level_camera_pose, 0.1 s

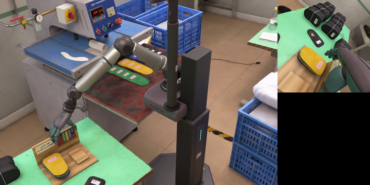R -440 1107 1195, -1 100 1, -67 0 -74, 96, tips 15 -18 120, 21 112 122, 4 112 122, -12 112 119, -28 109 98. Base. Camera 1296, -3 58 82, 100 5 0
R390777549499600501433500426096t500500500i500500500m500500500r500500500l500500500 B500500500

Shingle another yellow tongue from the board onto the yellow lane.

R384786538499600500431500427096l499500500
